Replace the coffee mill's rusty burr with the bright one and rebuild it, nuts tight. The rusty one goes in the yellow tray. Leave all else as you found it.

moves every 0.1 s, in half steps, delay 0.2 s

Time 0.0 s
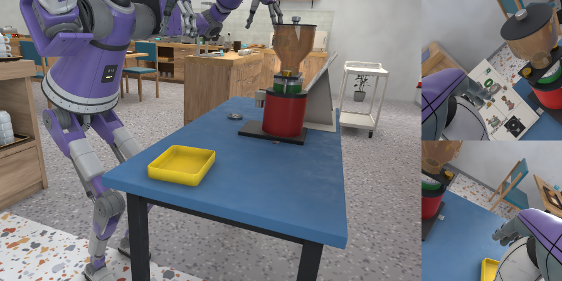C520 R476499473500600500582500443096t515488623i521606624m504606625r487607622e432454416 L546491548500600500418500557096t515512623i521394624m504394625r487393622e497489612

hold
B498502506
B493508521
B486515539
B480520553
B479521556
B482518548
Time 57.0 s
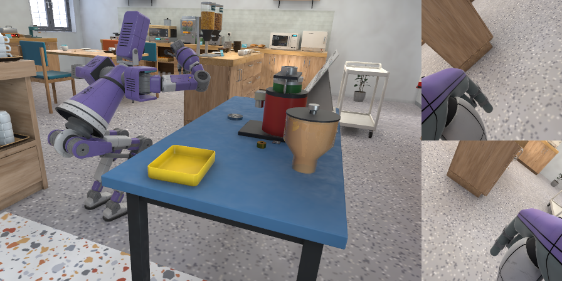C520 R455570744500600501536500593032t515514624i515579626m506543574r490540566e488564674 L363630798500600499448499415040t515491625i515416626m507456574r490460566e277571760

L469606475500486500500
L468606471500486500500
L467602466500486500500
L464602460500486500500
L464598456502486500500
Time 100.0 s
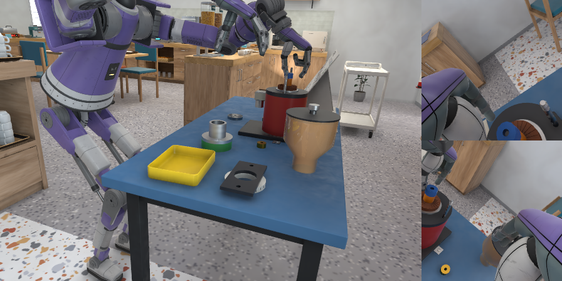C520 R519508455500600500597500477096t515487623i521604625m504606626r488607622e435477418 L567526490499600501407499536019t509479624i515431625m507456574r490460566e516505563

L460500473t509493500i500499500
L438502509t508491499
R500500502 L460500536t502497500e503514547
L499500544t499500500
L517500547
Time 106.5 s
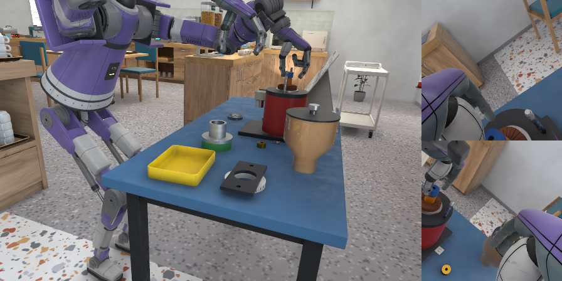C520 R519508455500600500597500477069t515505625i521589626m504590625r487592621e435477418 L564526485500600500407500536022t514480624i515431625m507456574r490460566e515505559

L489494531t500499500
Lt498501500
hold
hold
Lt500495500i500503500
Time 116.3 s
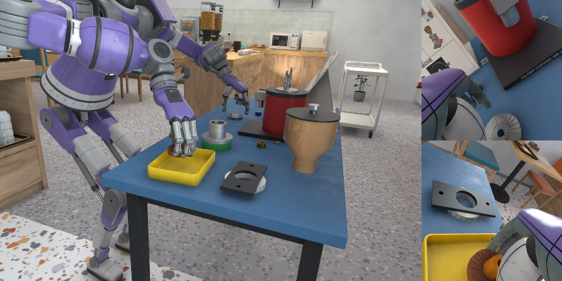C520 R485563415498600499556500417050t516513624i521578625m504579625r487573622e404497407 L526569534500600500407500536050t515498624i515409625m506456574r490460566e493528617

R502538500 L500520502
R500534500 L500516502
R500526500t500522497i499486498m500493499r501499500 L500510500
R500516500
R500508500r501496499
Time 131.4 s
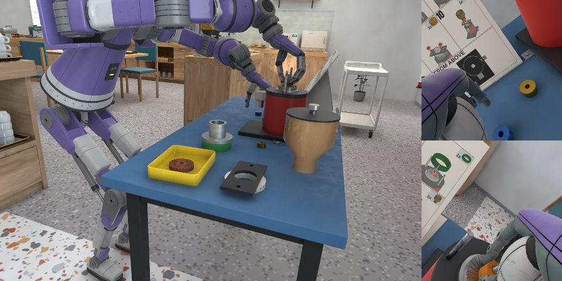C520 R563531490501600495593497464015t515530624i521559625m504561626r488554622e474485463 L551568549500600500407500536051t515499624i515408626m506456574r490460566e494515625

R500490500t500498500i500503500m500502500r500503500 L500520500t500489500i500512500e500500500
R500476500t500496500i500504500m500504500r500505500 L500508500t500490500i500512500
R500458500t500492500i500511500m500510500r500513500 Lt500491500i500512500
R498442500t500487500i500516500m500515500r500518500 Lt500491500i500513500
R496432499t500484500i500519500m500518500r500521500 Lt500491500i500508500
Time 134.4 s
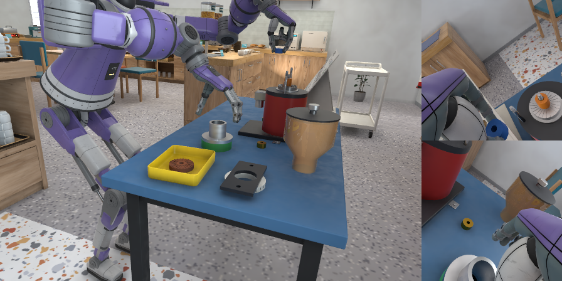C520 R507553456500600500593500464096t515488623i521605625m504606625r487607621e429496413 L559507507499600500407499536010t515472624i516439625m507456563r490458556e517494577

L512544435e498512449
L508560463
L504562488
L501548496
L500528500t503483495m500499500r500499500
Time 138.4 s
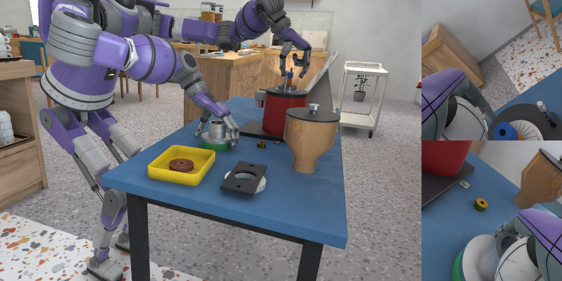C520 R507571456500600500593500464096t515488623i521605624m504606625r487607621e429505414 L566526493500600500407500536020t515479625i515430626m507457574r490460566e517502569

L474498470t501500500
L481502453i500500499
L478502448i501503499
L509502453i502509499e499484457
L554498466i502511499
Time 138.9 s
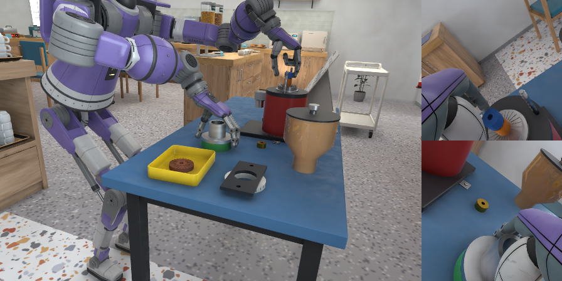C520 R507571456500600500593500464096t515488623i521605625m504606625r487607621e429505414 L558526488500600500407500535022t515476624i514422626m507456574r490460566e516503566

L557498499i500503500
L528500529
L519500546i499498500
L521502550t494499500i500499500
L489502547t491495499
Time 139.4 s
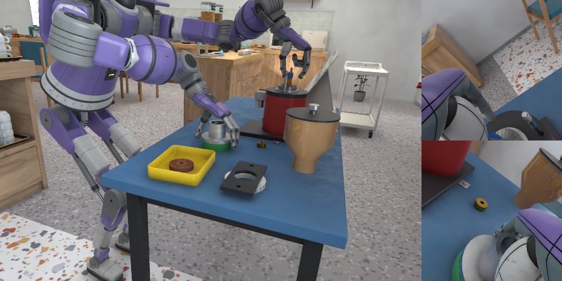C520 R506570456500600500593500464096t515488623i521605624m504606625r487607621e429505414 L565526488500600500407500536022t522481625i515431625m507456574r490460566e516501564

L448502536t493491499
L447500502t499497499
L474498470t501499500
L483500453t502501500
L478500448
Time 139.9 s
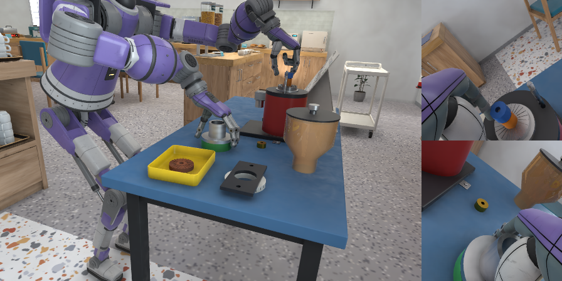C520 R507570456500600500593500464096t515488623i521605625m504606625r487607621e429505414 L560526494501600500406500535019t514476624i514427625m507456574r490460566e516503570

L509500453i502509499e499484457
L552500466i502511499
L555500498i500503500
L530500529i500500501
L519498546
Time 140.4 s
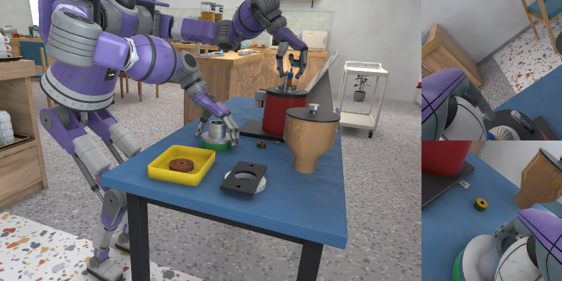C520 R507571456500600500593500463096t515488623i521605624m504606625r487607621e429505414 L565526484499600501407499536017t516477624i516432625m507456574r490460566e516500561

L521500550t495498500i500499500
L488502549t491494500
L448502534t493490499
L447500502t498497500
L472498469t501500500
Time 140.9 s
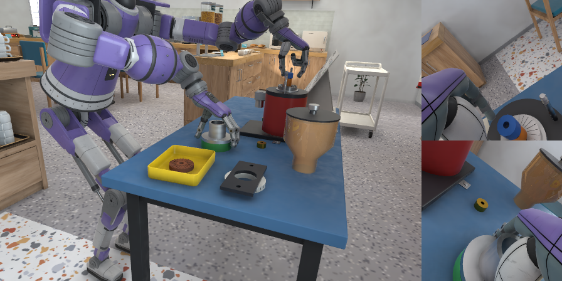C520 R507571456500600500593500464096t515488623i521605625m504606625r487607621e429505414 L562526495500600500407500536018t514476625i515430625m507456574r490460566e517503572

L481500453
L476500448e498492461
L511502455i502510499e498484459
L554500468i502511499
L555502498i500503500
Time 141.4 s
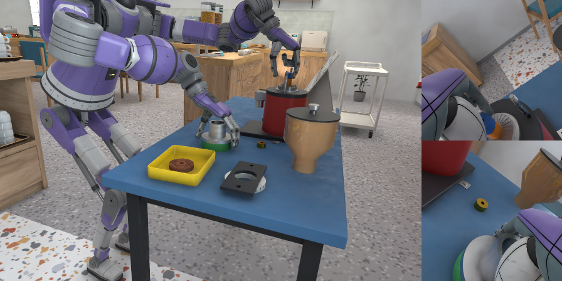C520 R507570456500600500593500463096t515488623i521605625m504606625r487607621e429505414 L558526486500600500407500536018t515476625i515428625m507456574r490460566e516502564

L528500529i500499500
L519498546
L521500550
L489502547t491494499
L448502536t493491498
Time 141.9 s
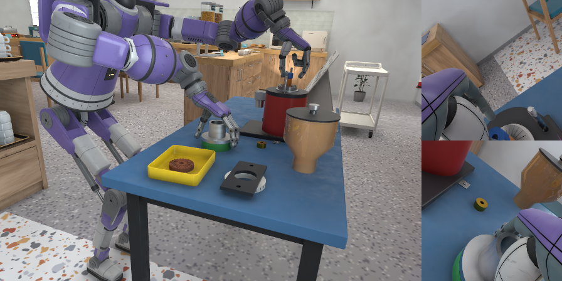C520 R506570456500600500593500464096t515488623i521605624m504606625r487607621e429505414 L567526491500600500407500536025t519484626i515430625m507456574r490460566e516501566

L447500502t498497499
L472498469t501500500
L481500453
L478500448
L511500453i502510499e497488457
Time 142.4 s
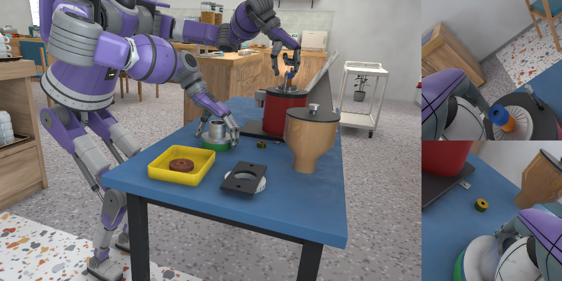C520 R507571456500600500593500464096t515488623i521605625m504606625r487607621e429505414 L559526491500600500406500535022t514476624i513421626m507456574r490460566e516503568

L554500466i502511499e497478455
L555500498i500503500
L528502529i500500501
L519500546
L523500546i500499500
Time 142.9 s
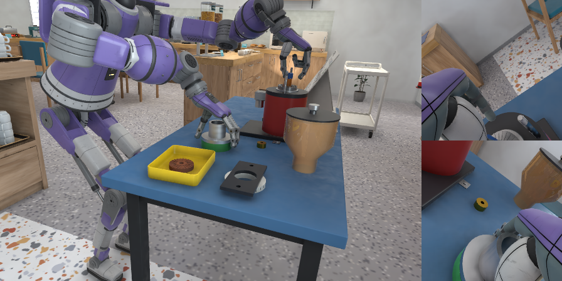C520 R507571456500600500593500464096t515488623i521605624m504606625r487607621e429505414 L565526486500600500407500536019t520478625i515431625m507456574r490460566e516501562

L501502522t491494499
L469502493t493490498
L464500484t497493499
Lt500498500
Lt502501500
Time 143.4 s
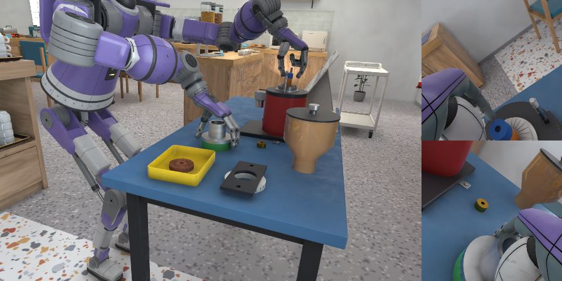C520 R507571456500600500593500464096t515488623i521605625m504606625r487607621e429505414 L562526490500600500407500536016t513475624i516430625m507456574r490460566e516502566

hold
Rt500503501i500497501m500497500r500497500 L497500504t502502500
Rt500508501i500491501m500491500r500491500 L488500524
Rt500511501i500491501m500487500r500488500 L479500541
Rt500512500i500502499m500487500r500488500 L483502518
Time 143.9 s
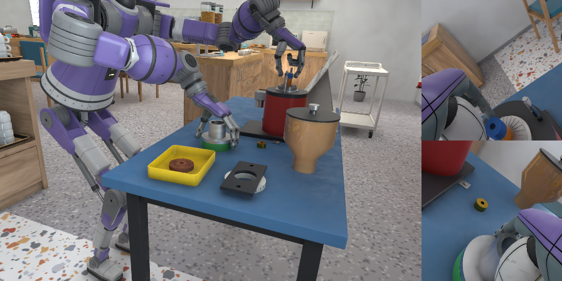C520 R507571456500600500593500464096t515490624i521602625m504603625r488603622e429505414 L561526491500600500407500536018t515476624i515429626m507456574r490460566e516503568

Rt500502501i500501500m500501500r500496500 L487500478
Rt500512503i500494502m500499501 L483500453i500504499
Rt501525503i499483503m500495501 L478500448e498492461
Rt501533500i499482502m500492500 L511500453i502511499e499482457
Rm500491500 L554498468i502512499
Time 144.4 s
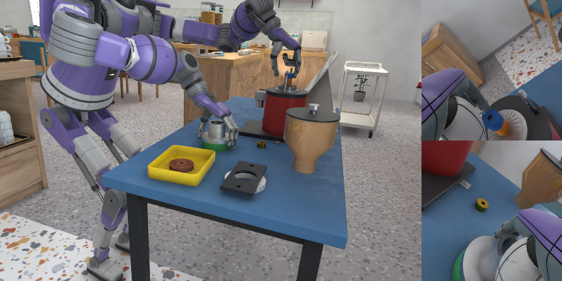C520 R507570456500600500593500464083t515499626i521597626m504598626r487594622e429505414 L558526488500600500407500536021t515476624i514423626m507456574r490460566e516503566

Ri499482501m500490499 L553500498i500503500
Rm500489500r500499500 L528500529i500499500
R500498500 L519500546i499497500
R500494500 L523500550t495499500
R502486500 L491502547t491495500
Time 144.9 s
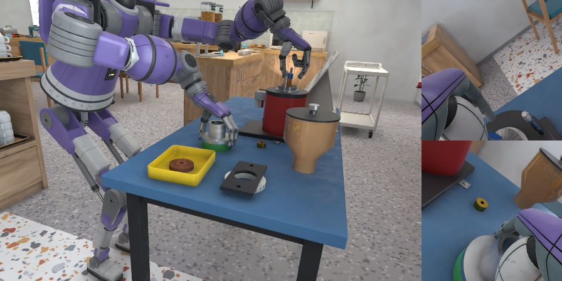C520 R506570456500600500593500463081t516501626i521597626m504597625r487595621e429505414 L565526488500600500407500536022t522481625i515432625m507456574r490460566e516501564

R504476501 L448502534t493491499
R500462500 L447500502t498496500
R500446500 L470498469t501499500
R506428499e501460496 L481500453t502501500
R510416498e504452499 L478500448i501503500
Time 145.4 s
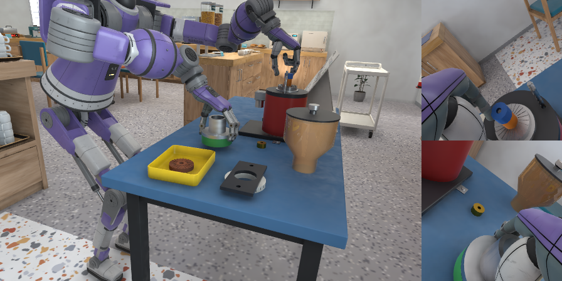C520 R507564456500600500593500464081t516501626i521597626m504597625r487595621e429501414 L560526494501600500406500535018t513475624i514427625m507456574r490460566e516503570

R517402497t499529499m501490500e508450501 L510500451i502509500
R520394499e512450504 L550498463i502511499
R526394500e513448506 L553500500i501503500
R528390500r500495501 L530500531
R526392500 L519498546i500499500e504498541
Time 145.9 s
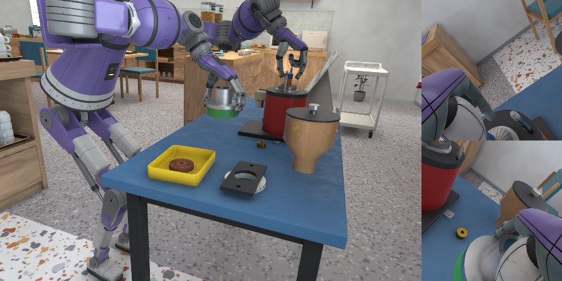C520 R511540455500600500593500463081t514501626i521597626m504598625r487595621e431489414 L565526484499600501407499536017t515477624i515432625m507456574r490460566e516501560

R526390500 L523500546t494499500i499499500
R528396502 L502500527
R524412502 L472502508t485497500
R520442503 L474500500t484496499
R512476500 L486500498t491497499
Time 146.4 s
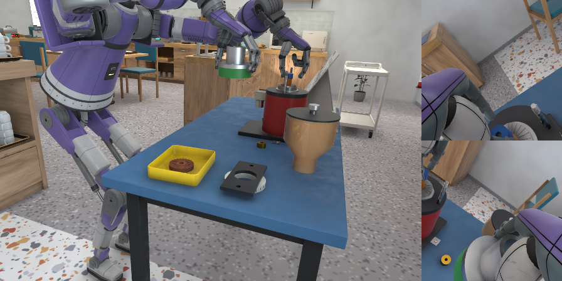C520 R518514455500600500593500464081t514501626i521596626m504597625r487593622e435477418 L564526490500600500406500535020t519478625i515430625m507456574r490460566e516502566

Rt502529500r501497500 L496500497t498499500
R500498498 Lt501500500
Lt503501500
hold
Lt501497500i500503500
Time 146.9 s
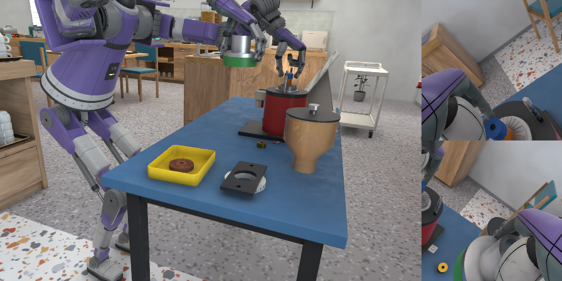C520 R519511455500600500593500464081t515501626i521596626m504597626r487593622e437476419 L562526490500600500407500536017t514476624i515430625m507456574r490460566e516502567

Lt501496500i500505500
Li500505500
Lt500496500i500505500
Lt500497500i500503500
Lt500497501i500501500
Lt501500500i500503499
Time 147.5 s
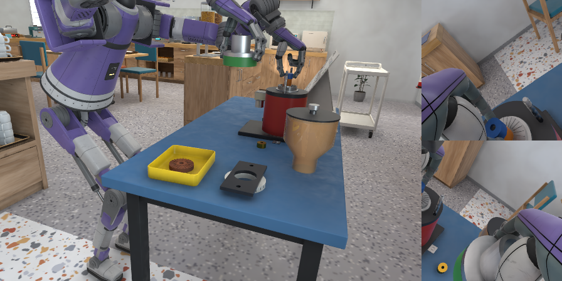C520 R519511455500600500593500464081t515501626i521596626m504597626r487593622e437476419 L562526490500600500407500536011t515472624i515434626m507456574r490460566e516502567

Lt501488496i502516495m500500498r500500499
Lt503475490i505528489m500500497r500500497
Lt504467486i507535484
Rt500529499 L498500500500502500500m500500497r500500497
L498498500500514500500t503468486m500500497r500500497
L498498500500526500500m500500497
L498500500500532500500t503469486m500500497r500500497
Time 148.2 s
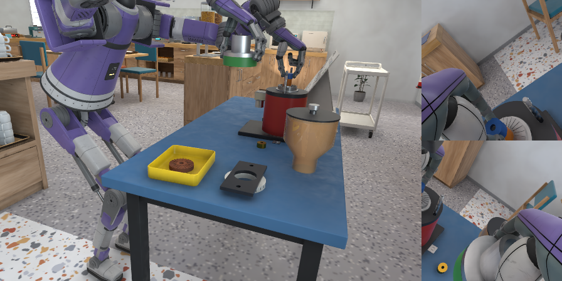C520 R519511455500600500593500464081t515501626i521596626m504597626r487593622e437476419 L562526490500600500408500539007t516469624i515437625m507456570r490460562e516502567

L498500500500534500500t502470487i506531485m500500497r500500497
L498498498500536500500t500473489i506530487m500500497
L498498498498534500500t499474490i506529488m500500497r500499497
L498498498498526502500t498475490i505528488m500500497
L498500498500518500500t497476491i505527489
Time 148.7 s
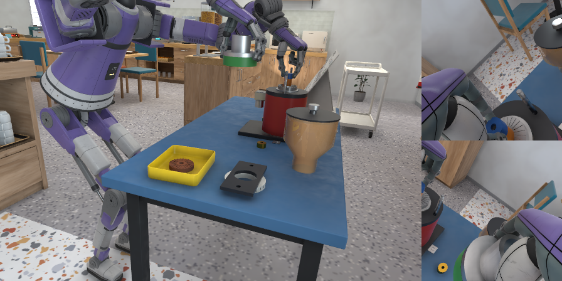C520 R520511455500600500593500464081t515501626i521596626m504597626r487593622e437476419 L563526490500600500423500564007t519469624i515437625m507456566r490459558e516503571

L496500497500514500500t497477491i505526489m500499498r500499499
L496498497500512500500t496478492i504526490
L498500498500512502500i505525490r500498499
L496498497500514502500t496477491i503527488
L494500497500514500500t499475491i494525489
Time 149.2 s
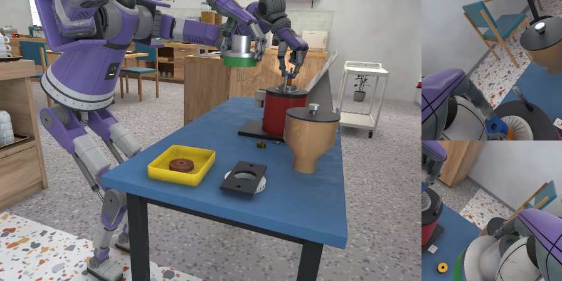C520 R520511455500600500593500464081t515501626i521596626m504597626r487593622e437476419 L563526490500600500431500573008t517470624i526438626m507455563r490458556e516503571

L502498500500512498500t505472489i495524489
L507498505500510500500t508474490i500523489
L511498510500510500500t511475491i504520491
L509498509500510500500t510479493i502517493
L505498505500512498500t506482494i497516493
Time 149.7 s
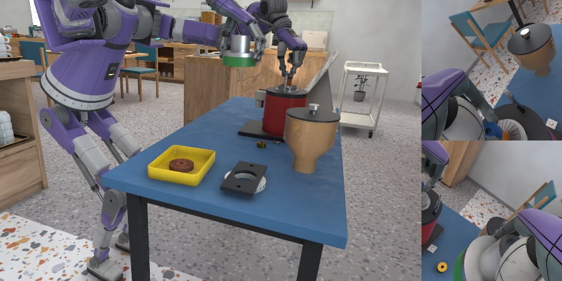C520 R519511455500600500593500464081t515501626i521596626m504597626r487593622e436476419 L562526489499600500441500580006t513469624i522440625m507455563r490456555e516504571

L505498505500518498500t506481494
L507498505500526500500t507480493
Rt499529500i498482502m501490500 L507498507500530500500t507479493i501518493
L507498507500530498500t507477492i502520493e503490496
L507498505500520498500t506474490i503523490
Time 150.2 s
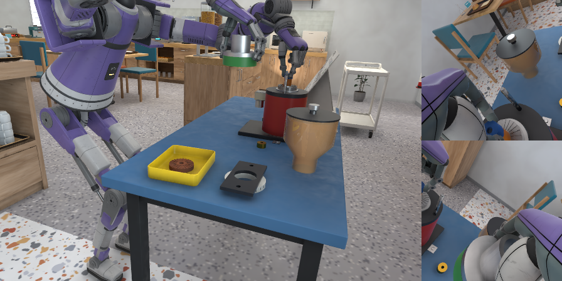C520 R519511455500600500593500464081t515501626i521596626m504597626r487593622e437476419 L561526489499600500458500591007t516470624i517439625m507455563r490456555e516504570

Lt505473489i504525489
Lt503475490i503524490
Lt503476491i504522491
L498500500500500500500
Li493522489
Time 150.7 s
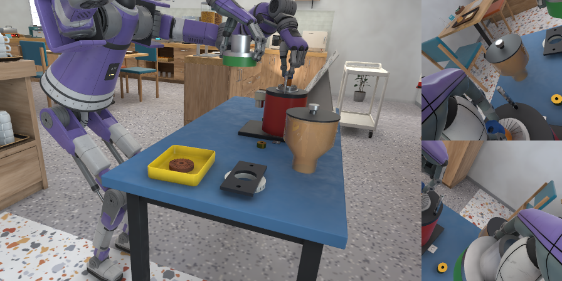C520 R519511455500600500593500464081t514500626i521596626m504597626r487593622e437476419 L562526489500600500466500594005t520468624i527441625m507455563r490456555e517503570

Lt500478492i495520491
Lt501477492i497521491
hold
R502498500
Rt501529500 L508500501
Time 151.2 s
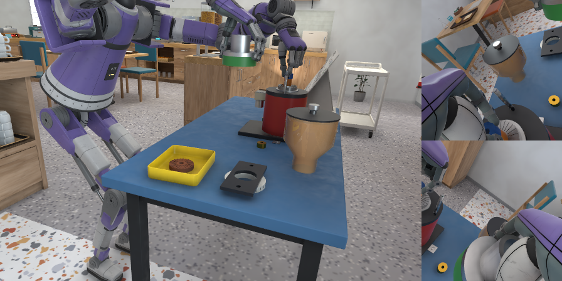C520 R519511455500600500593500464081t514500626i521596626m504597626r487593622e437476419 L561526489500600500468500595003t514468624i521444624m507455563r490456555e516503570

hold
L508500501t503477492i498518491
L510500504500498500500t502486495i497510495m499501503r500502503
L513498506500496498500t501500499i496495499m499501506r500503506
Lt502507500i497486501m500502509r500502506
Lt502507501i496485502m500501508r500502507
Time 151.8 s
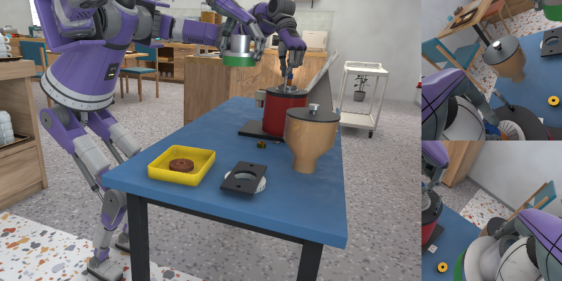C520 R519511455500600500593500463081t514500626i521596626m504597626r487593622e437476419 L560526488499600500467500594005t513470624i518443624m506456565r490458558e516503570

Rt502529500r500498500 Lt501507501i497487501m500500506r500501506
L500500502500498500500t500504500i498495500m500500502
L498500500500494500500t500501500i500500499m500499501
L500500500500488500500i500503500
L500500500500478500500t500499500
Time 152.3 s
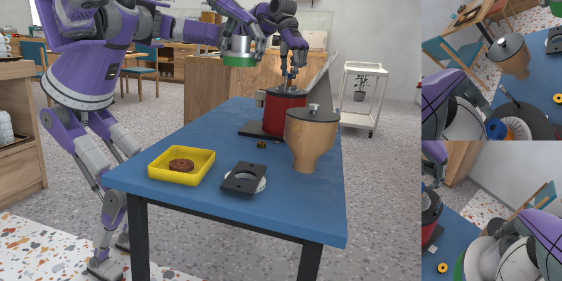C520 R519511455500600500593500464081t515500626i521596626m504597626r487593622e437476419 L562526490500600500464500593020t515478624i515428625m506457574r490460566e517503570

L500500500500470500500
L498500500500466500500
L500500500500464500500
L500500500500464500500
L500500502500462500500
